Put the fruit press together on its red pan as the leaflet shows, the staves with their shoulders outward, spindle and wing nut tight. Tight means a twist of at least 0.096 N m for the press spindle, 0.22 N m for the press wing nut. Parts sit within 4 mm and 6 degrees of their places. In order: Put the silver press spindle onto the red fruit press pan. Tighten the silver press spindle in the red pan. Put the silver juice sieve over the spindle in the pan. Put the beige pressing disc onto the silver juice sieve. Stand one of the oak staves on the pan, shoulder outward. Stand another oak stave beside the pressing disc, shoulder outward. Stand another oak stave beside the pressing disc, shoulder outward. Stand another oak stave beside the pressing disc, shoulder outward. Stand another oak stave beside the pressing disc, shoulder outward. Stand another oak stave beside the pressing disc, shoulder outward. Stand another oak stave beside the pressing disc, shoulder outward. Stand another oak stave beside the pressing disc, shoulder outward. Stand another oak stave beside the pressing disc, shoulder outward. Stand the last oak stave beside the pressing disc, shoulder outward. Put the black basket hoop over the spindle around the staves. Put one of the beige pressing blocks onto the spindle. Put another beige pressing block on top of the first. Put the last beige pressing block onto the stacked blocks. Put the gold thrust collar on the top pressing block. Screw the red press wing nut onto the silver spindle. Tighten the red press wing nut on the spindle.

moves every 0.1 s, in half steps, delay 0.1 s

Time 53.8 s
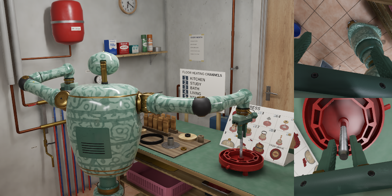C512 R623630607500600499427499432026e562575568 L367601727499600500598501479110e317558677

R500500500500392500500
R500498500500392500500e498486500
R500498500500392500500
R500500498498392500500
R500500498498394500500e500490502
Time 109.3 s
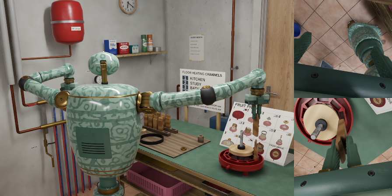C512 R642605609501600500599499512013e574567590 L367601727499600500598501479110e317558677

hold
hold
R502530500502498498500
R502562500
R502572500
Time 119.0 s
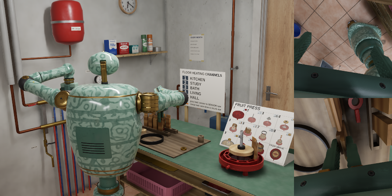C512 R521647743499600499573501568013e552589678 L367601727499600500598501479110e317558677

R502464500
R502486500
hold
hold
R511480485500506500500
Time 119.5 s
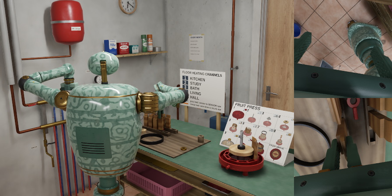C512 R522640743500600500573500568013e552585678 L367601727499600500598501479110e317558677

R525464468502514500500
R537466459502520500500
R540476456498526500500
R533484465498532500500
R522490476500534500500e520508476
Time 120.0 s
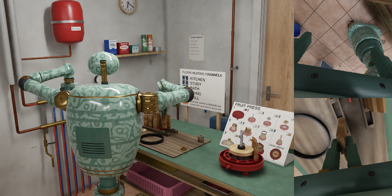C512 R529633735500600501583500556013e560582670 L367601727499600500598501479110e317558677

R524492472500536500500
R531492465498538500500
R540488456498538502500
R548486450500538502500
R550486448500536500500
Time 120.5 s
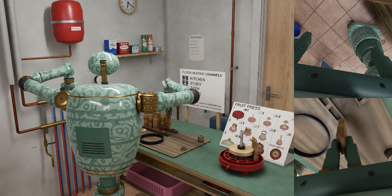C512 R537631726500600500597500524013e567583661 L367601727499600500598501479110e317558677

R548488446500536500500
R548488448500536500500
R550486448498536500500
R550486448498538500500
R548486446500538500500
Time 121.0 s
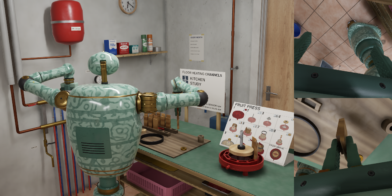C512 R551627712500600501599500489013e576583644 L367601727499600500598501479110e317558677

R550486446500538500500
R550486448500536502500
R550488448498536502500
R550488448498536500500
R550486448500536500500
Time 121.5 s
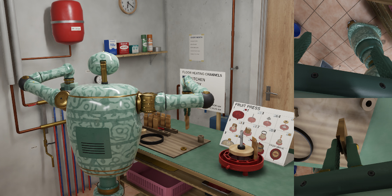C512 R565624697499600501589501454013e580581627 L367601727499600500598501479110e317558677

R550486446500538500500
R548486446500538500500
R548486448500536500500
R550486448500536500500
R550488448500536498500
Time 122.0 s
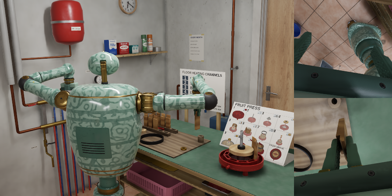C512 R578620682499600501567502425013e580579611 L367601727499600500598501479110e317558677

R550488446498536498500
R548486448498536500500
R548486448500538500500
R550486446500538500500
R548488446500536500500
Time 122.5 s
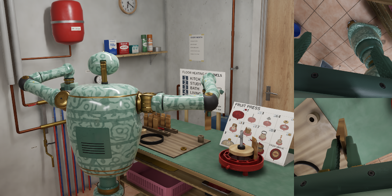C512 R592616668500600501536501407013e578577598 L367601727499600500598501479110e317558677

R548488448500538500500
R550486448500538500500e492502475
R550486448500536500500
R548488448500536500500
R548486446500538500500
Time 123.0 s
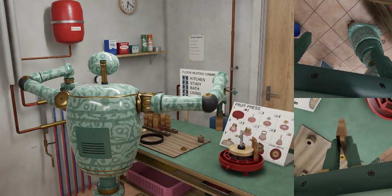C512 R606613653500600502501502400013e575577590 L367601727499600500598501479110e317558677

R548486446500538500500
R550488448498536498500
R548488448498536498500
R548486448500536500500
R548486448500536500500
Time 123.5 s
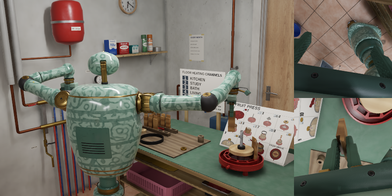C512 R620609639501600501465501406013e574575586 L367601727499600500598501479110e317558677

R548488448500538498500e500480502
R548488448500536498500e500476504
R548488448500534498500e501480508
R538490457500530500500e503486512
R528492470500522500500e503490512
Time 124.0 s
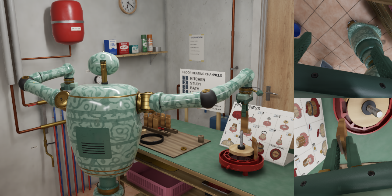C512 R633606624501600501435502424013e573570587 L367601727499600500598501479110e317558677

R515494485498512498500
hold
hold
R500500500
R500506500
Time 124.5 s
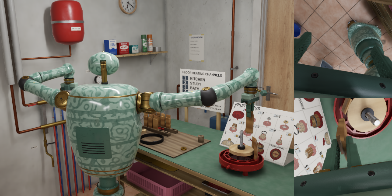C512 R637605620502600500427501432013e574569589 L367601727499600500598501479110e317558677

R500532500
R498560498
R498572498502500502500
R500572498
R500572500500500500500
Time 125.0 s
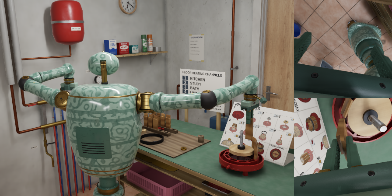C512 R637617620501600501427501432013e573573586 L367601727499600500598501479110e317558677

R498568500
R498540500
R500510498
R500498498
hold
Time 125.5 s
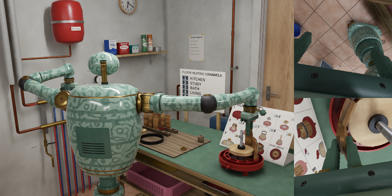C512 R637631620501600501427501432013e573576585 L367601727499600500598501479110e317558677

hold
R498504498
R498508498
R498508498
R500508498
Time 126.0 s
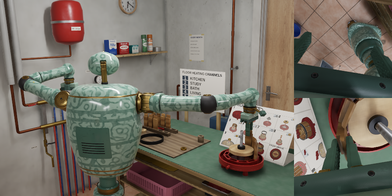C512 R637632620501600501427501432013e573576585 L367601727499600500598501479110e317558677

R500508500
R500510500
R500514500
R500510500
R500508498
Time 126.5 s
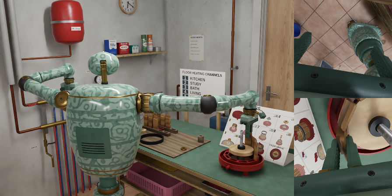C512 R637635620500600501427501432013e573577585 L367601727499600500598501479110e317558677

R500508498e502512500
R500508500e500508500
R502510500498500498500e500506500
R500510500e500502500
R500510498
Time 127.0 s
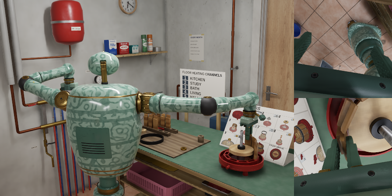C512 R637637620501600501427501432013e573579584 L367601727499600500598501479110e317558677

R502510498
R502508498
hold
R500502498
hold
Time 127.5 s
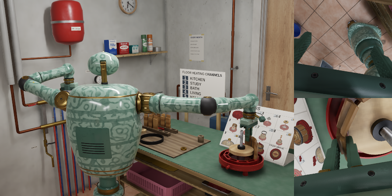C512 R636639620501600501427501432013e573579584 L367601727499600500598501479110e317558677

hold
R500500500500500500500
hold
hold
hold
R500500500500500500515
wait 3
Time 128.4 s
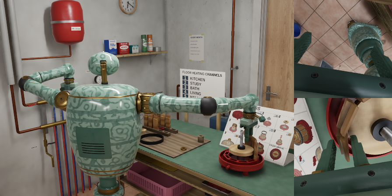C512 R636639620501600501427501432028e573579584 L367601727499600500598501479110e317558677

R500492498
R500476498
R500464498
R500458500
R500462500
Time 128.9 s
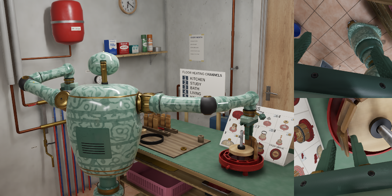C512 R637635619501600501427501432028e573578584 L367601727499600500598501479110e317558677

hold
R500496500
hold
hold
R489484515500492500500
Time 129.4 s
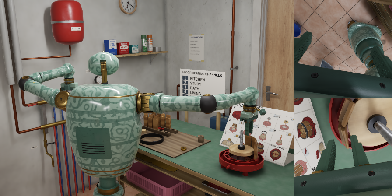C512 R637630620501600501427501432028e573576584 L367601727499600500598501479110e317558677

R477472532500482500500
R469478541500476500500
R468490545500474500500
R475496536500468500500
R484498525500464502500
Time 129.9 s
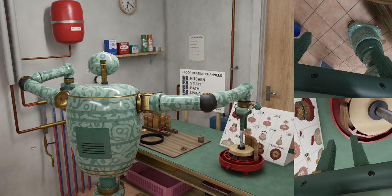C512 R630626628501600501439501420028e573575584 L367601727499600500598501479110e317558677

R484500523500462502500e505504508
R480500528500462500500
R475502536500462500500
R470502545500464500500
R466502549500464500500
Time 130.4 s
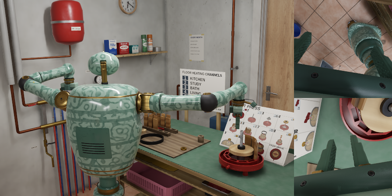C512 R625626636500600501472501404028e573575586 L367601727499600500598501479110e317558677

R466504549500464500500
R466504549500464500500
R466502551500462502500
R464502551500462502500
R464502551500464500500
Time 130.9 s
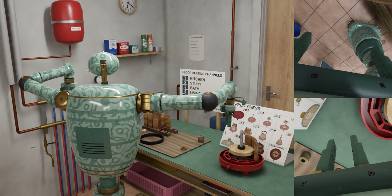C512 R615627650500600500508500400028e575575590 L367601727499600500598501479110e317558677

R466504549500464500500
R466504551500462500500
R464502551502462500500
R464502551500464502500
R464502549500464502500
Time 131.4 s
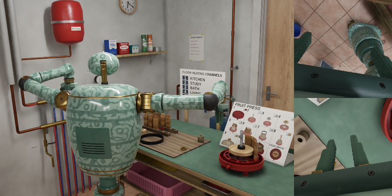C512 R606628665500600500543500410028e578577598 L367601727499600500598501479110e317558677

R466504549500462500500
R464504551500462500500
R464504551500464500500
R464502551502464500500
R466502551502464500500
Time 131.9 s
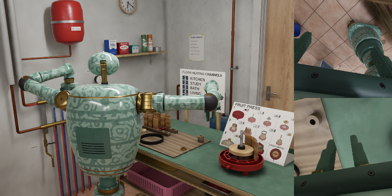C512 R596629679499600499572500431028e580580609 L367601727499600500598501479110e317558677

R466502549500462500500
R466502549500462500500
R466504549500464500500e500502544
R464504549500464500500e498500546
R464502551500464500500e494506551
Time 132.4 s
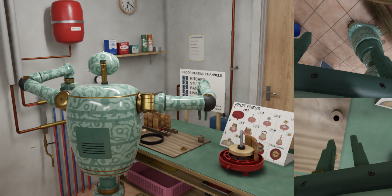C512 R586630693499600500592500461028e580583622 L367601727499600500598501479110e317559677

R464504549500464500500
R466504549502462500500
R466502551502462500500
R464502551500462500500
R464502549500464500500
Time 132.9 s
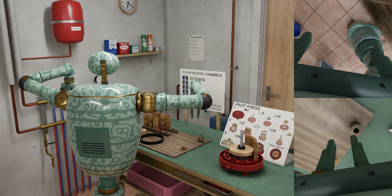C512 R576631707499600500600501496028e578585636 L367601727499600500598501479110e317558677

R466502549502464500500
R466504549502462500500
R466502549500464500500
R464502549500464500500
R464502551502462500500
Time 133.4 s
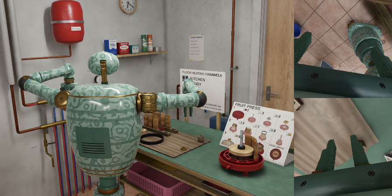C512 R567632721499600499595501532028e573585650 L367601727499600500598501479110e317558677

R466502549502464498500
R471502541502470498500
R478502528500478500500
R489500513
R498498504502498500500
